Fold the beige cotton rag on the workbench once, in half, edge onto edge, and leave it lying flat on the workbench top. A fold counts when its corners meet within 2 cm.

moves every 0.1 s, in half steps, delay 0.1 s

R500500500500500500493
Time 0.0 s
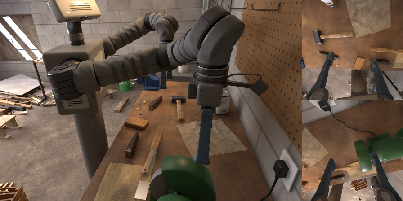C526 R527575345500600500469500405124e511539422 L513582466500600500470500405124e497517549

R482490504500502504500
R452474510497504512476
R413452517494508520500
R381434524493512528464
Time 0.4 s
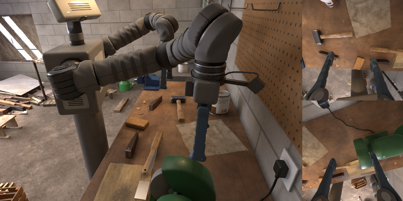C526 R524574345498600500469499405115e510537423 L513582466500600500470500405124e497517549

R357422531492514535500 L500502500500498500500
R345414537491516537474 L502504499500496500494
R340410541493516541500 L505510496500492500500
R338408542493518541478 L507516492500486500493
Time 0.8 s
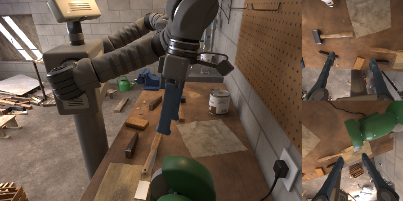C526 R501562350480598495462488408058e507530429 L513583466500600500471500404118e497517548

R340406546496518542500e466446541 L510522489500480500500
R342402549496520542491e465448539 L512524488500476500489
R347398556498520543500e469456533 L512528488498470501500
R351396560499522545500e488486517 L514530487498464501487
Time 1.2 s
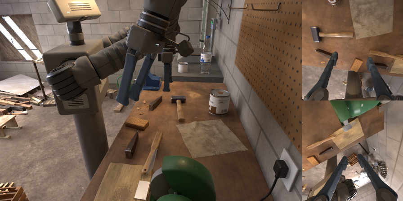C526 R477547357460592495457477413034e502521436 L514586465500600500481500402100e498519547

R359394568501524544500e506514499 L515534486498456501500
R371392578503528543500e522534481 L515536484498450501486
R390388586506530539500e528538466 L515538484498444501500
R413386591507532537500e528532458 L515538484498440501488
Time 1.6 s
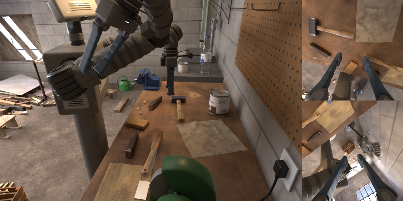C526 R455530368441581502453467418034e501521438 L516591462499600499505499400073e500523545

R437396595508534531500e526528457 L515540486498436501500
R459416600509536524500e523528460 L515538484498436501491
R481446600509538518500e521534465 L514536487498438501500
R500472598507536510500e522544467 L512534488500442500492
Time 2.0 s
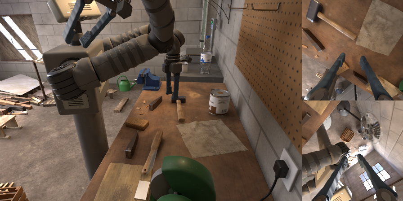C526 R445515382431571516444462426034e505525432 L519597460499600498538498408052e502528544

R511494583504532505500e525554464 L509528491500450500500
R515506564503526501500e532570429 L507524492500460500500
R518512547501522497500e542600351 L504518494498468501500
R520514537501518497500e533618278 L505516496498472501500
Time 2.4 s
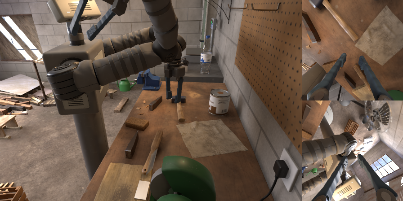C526 R446513395433569528434462435034e509533427 L520602459499600498561499421043e504533542

R523518533498516496500e506614226 L505514496498474501493
R529522533498514496500e468592211 L505516496500474500500
R533526531498514496500e438562232 L505516496500474500500
R535528527498514496500e426536281 L505516496500474500500
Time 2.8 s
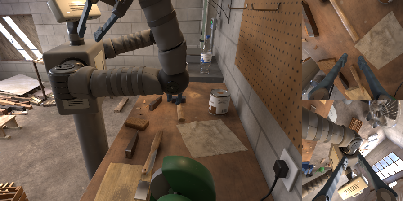C526 R449516401437571533428464441034e512549391 L521604458499600497572498431036e504535542

R542534528497518495500e415514314 L505518496501470502500
R558548532496520491500e400500328 L506522495501462502500
R574564533494524487500e390488340 L505526493499456503497
R593584531491526482500e380476351 L507530492498450501500
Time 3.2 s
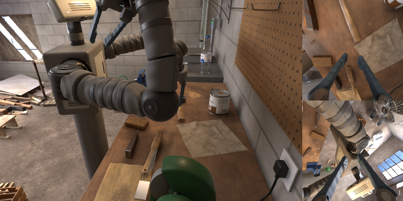C526 R455520405442573536423464447034e500553359 L522607457499600497581499442036e505538541

R610598525489528477500e379464372 L507534492498446501500
R621610513485526474500e382454393 L509538491500444500500
R630618498482524471500e398456418 L507538492500444500500
R636622488481522469500e428470446 L507540492500446500500
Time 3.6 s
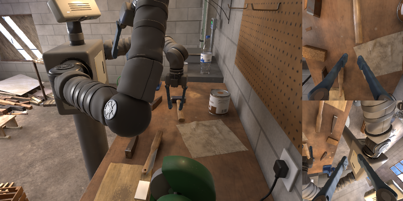C526 R472537410456582537413470461034e482548338 L523612456500600496596499471033e506543540

R640624482478520468500 L508538494498450501500
R644622477476518469500 L508538494498456501500
R645620475472516469500 L506534495498460501500
R647618469470512470500 L505532496500466500500
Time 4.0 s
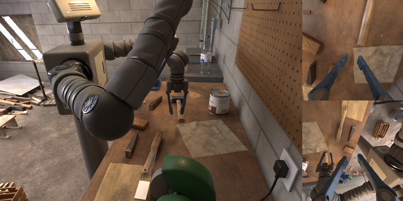C526 R494556408472591531406480473034e474545332 L524618455500600495600500497033e506548540

R646618467469510468500 L504530494500472500500
R645614464470510470500 L505528496500478500500
R637606463470508470500 L503526496500484500500
R618590463473508475500 L501520497
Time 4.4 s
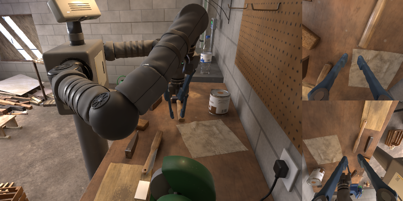C526 R516574403487598517402491481034e476546333 L525623454501600495599500513033e507552539

R595572468476506478500 L501514497
R563546479 L502508499
R534524488
L500502500
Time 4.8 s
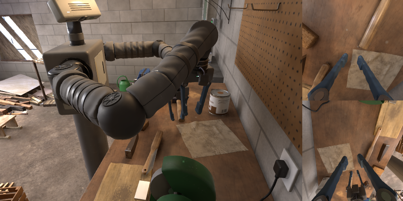C526 R530585398498600506401499484034e479548336 L525625454501600495599500516033e507554538

hold
hold
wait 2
Re495480498
Re489462496
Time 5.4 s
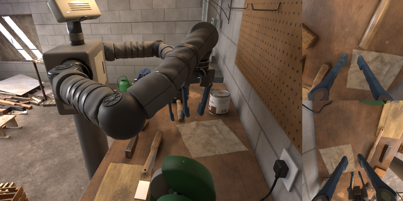C526 R531585398499600505401500485034e479548336 L525626454501600495599500515033e507554538

Re484448494
Re482444495
Re481442498
Re482440500
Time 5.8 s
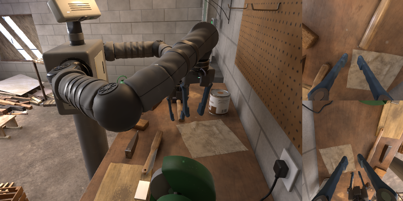C526 R531585398499600505401500485034e478542335 L525626454501600495599500515033e507554538

Re481440502
Re482438504
Re483440506
hold
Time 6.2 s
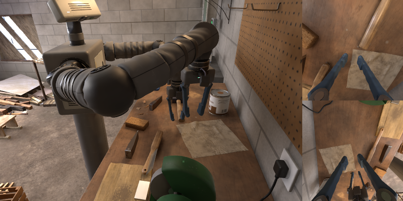C526 R531585398499600505401500485034e475532335 L525625454501600495599500515033e507554538

hold
hold
hold
hold
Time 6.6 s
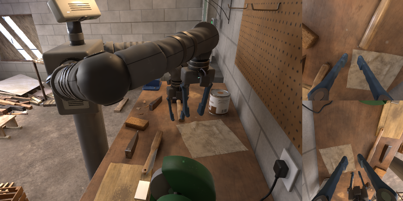C526 R531585398499600505401500485034e473527336 L525625454501600495599500515033e507554538

R501520502 L500502500
R502540504 L500504500
R504566505 L501508502
R505582506 L501510502
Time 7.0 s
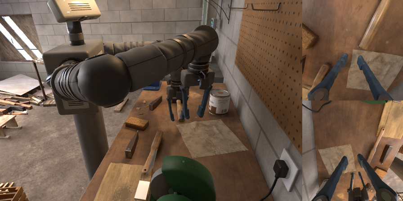C526 R531588398499600505401500485034e473528335 L525626454501600495599500515033e507555538

R503592507 L503510501
R503596507 L502512499
R503598507 L502512499
R503598507e514534502 L500514500
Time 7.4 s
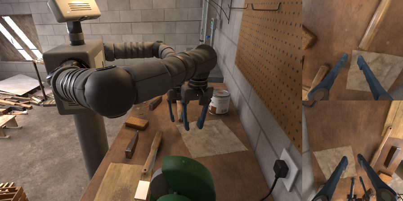C526 R532603399499600505401499485034e476534335 L525628454501600495599500515033e507555538

R503598507 L500514500
R503598507 L500516500
R503598507 L500520500
R503598507 L500524500
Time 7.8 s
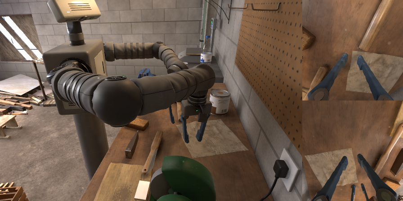C526 R533618400499600505401499485034e478539336 L525630454501600495599500515033e507557538

R503592505 L500528500
R502584504 L500530500
R501568502 L500532500
R501550502 L500532500
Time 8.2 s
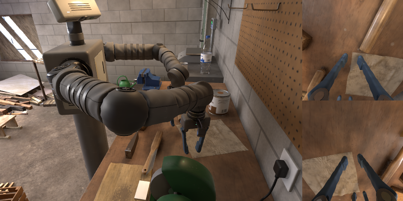C526 R533633401499600505401499485034e481546337 L525634454501600495599500515033e507559538

R503530501 L500524500
R502516499
hold
hold
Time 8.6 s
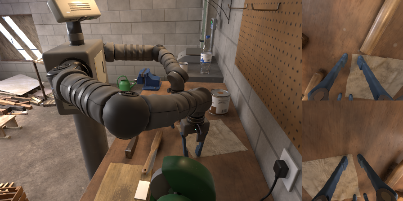C526 R534637401499600505401500485033e482548337 L525637454501600496599499515033e507561538

R503508501500500500492 L503508501498500501492
R507510501501500502483 L507508501499500503483
R510510502 L510510502
R512510501499500503476 L512510503499500503479
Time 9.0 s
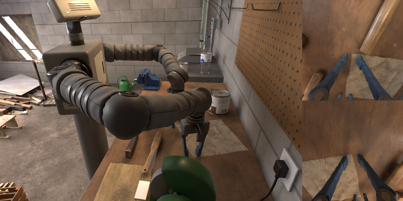C526 R534637401500600505401501485033e481549337 L526637454502600495599499516020e507561538

R512512501 L512508503
R510510502499500503485 L512508503500500500495
R512508501 L514508502
R512506501 L512508503500500500500
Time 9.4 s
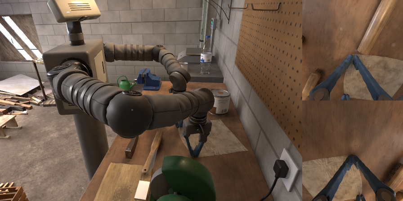C526 R536637402500600505401500485000e483549339 L528637454501600495599500515001e507561538

L512506503
R507504501 L510504502
R506490499 L508490503
R509474500 L508474503
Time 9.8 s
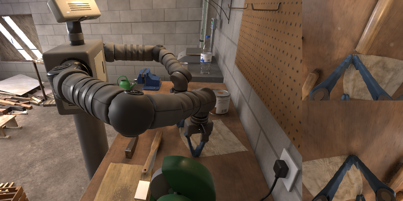C526 R537637402499600505401500485000e484549340 L529637454501600495599500515001e507561537

R514450502 L514452502
R520432504 L520432504e501464502
R529422506501500497500 L531422505501500497500
R539420508501500493500 L541420507501500493500
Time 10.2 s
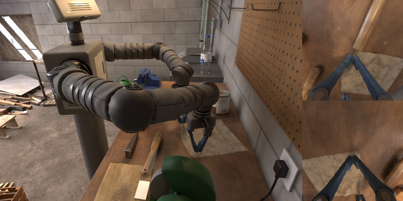C526 R540630402499600505401500485000e484546340 L531630455501600495599500515001e507558538

R544428508502498490500 L544428508502500490500
R543440506502500490500 L543440506502500490500
R531462505 L531462505
hold
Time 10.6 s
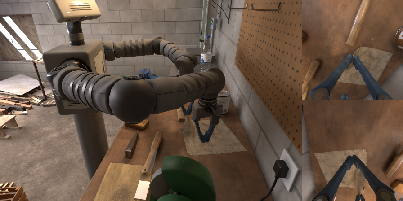C526 R545620403503600506401504484000e485542341 L537620456505600496599496515001e507550538

hold
hold
hold
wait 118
R486512502500500500510
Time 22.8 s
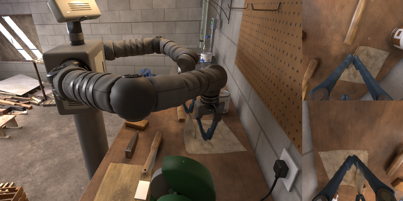C526 R548618404505600506401506485000e485541342 L539618456506600496599494515001e507549537

R469524506500502500528
R449538509499504503500
R439548512500508504534
R433556512499512507500
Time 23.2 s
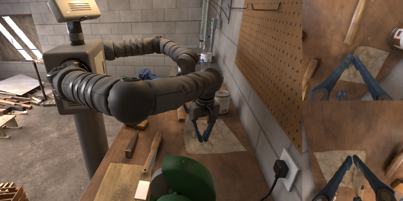C526 R543621404504600506401505486013e484542341 L539618456506600496599494515001e507549537

R434560514500514509500
R442562512499514507500e497522495
R455562508501510506500
R469556506500506504500
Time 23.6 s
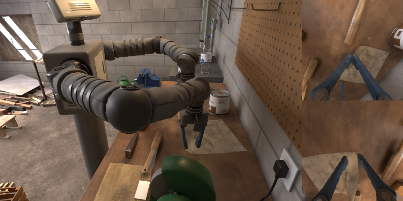C526 R533631407501600505400501493034e483546339 L539618456506600496599494515001e507549537

R484544503501504502491
R496528502
R504514500500500500482
R509510500
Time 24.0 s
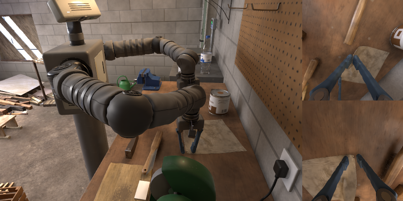C526 R530637407500600505400500495017e483549339 L539618456506600496599494515001e507549537

R511508499500500500492
R513508500
R512506501501500502495
R513508500
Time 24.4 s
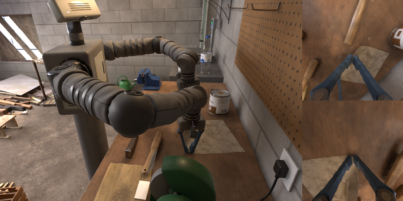C526 R532637407500600505400500495005e484549339 L539618456506600496599494515001e507549537

R513506500
R511506499
hold
hold
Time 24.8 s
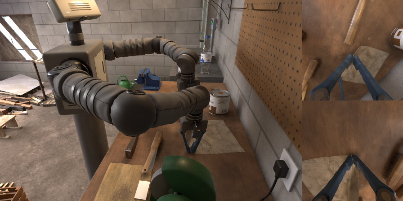C526 R534637407500600505400500495001e485549340 L539618456506600496599494515001e507549537

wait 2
R502504499
R502494499500500500500 L501500502
R504478498499500498500 L502500504500502500500
R511452499500498496500 L503500507500504500500
R520430499 L503500510500508500500
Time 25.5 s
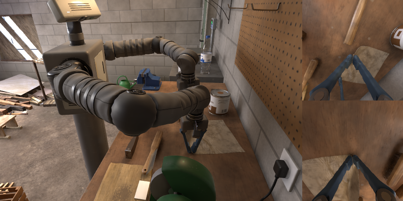C526 R534637407500600505400500495001e485549340 L539618456506600496599494515001e507549537

R532418498501496493500 L504500513500510500500
R543418497501496493500 L504500513500512500500
R548428495 L504500513
R547442495500498496500 L504500509500508500500
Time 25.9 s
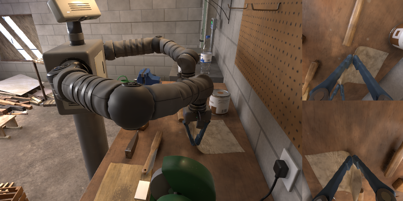C526 R537627407503600506400503494001e484544340 L540618458506600496599494512001e506548539

R534462497 L503500507
hold
hold
hold
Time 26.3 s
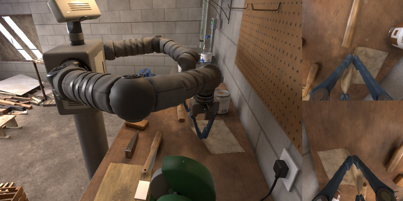C526 R544618406505600506400505493001e485541342 L541618460506600496600494507001e506548540

hold
hold
hold
hold
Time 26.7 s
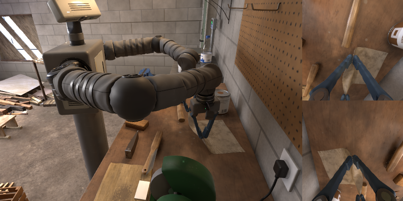C526 R545618406505600506400505493001e485541342 L541618460506600496600494507001e506548540

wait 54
R521486501499500494500 L522486500499500494500
R542474504499502489500 L547474502501502488500
R571468506500504482500 L580466506500504482500
R592474507502506477500 L604472508502506477500
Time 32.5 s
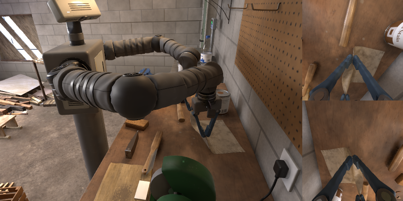C526 R548615407508600505401509493001e486540342 L544616460509599496599491507001e506547540

R607494506502508472500 L620492509502506472500
R613516508501506471500 L623516507501506471500
R612544506501504471500 L621544506501504471500
R606564504500502473500 L612566506500502473500
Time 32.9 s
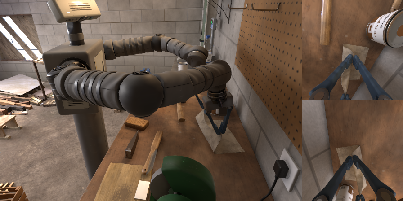C526 R564615408522597506402522497001e489541346 L562615461522597496598478504001e507545536

R592582502500500478500e530546530 L595582503500502478500
R579590502500500482500 L579590502500502482500
R556584502 L557584504
R538570502 L538570502
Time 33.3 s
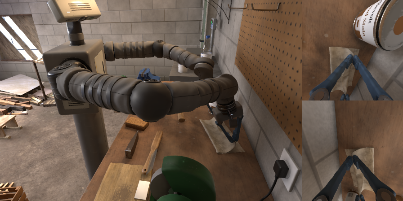C526 R579627408532595506405532497001e494547351 L577627462532595496595468502001e507553532

R521546499 L521546501
L509524500
hold
hold
